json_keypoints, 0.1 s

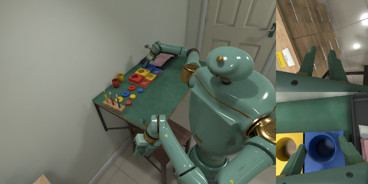R 113 -797 1027, 36 -41 -84, -76 -65 -1, 65. L 516 6 1069, 50 -6 -86, -86 11 -50, 25. Base. Camera 590 390 1782, -22 -73 -65, -92 38 -12
{"right": {"points": [69.6, -747.5, 1127.6, 145.2, -769.1, 1027.5, 80.5, -824.5, 1026.7]}, "left": {"points": [455.8, 13.9, 1172.2, 496.2, 8.8, 1057.1, 535.2, 3.8, 1080.0]}, "base": [0.0, 0.0, 0.000]}

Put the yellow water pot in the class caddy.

{"right": {"points": [69.4, -746.9, 1149.1, 145.0, -768.5, 1049.0, 80.3, -823.9, 1048.3]}, "left": {"points": [456.0, 14.3, 1172.1, 496.4, 9.2, 1057.0, 535.4, 4.2, 1079.8]}, "base": [0.1, 0.0, 0.000]}
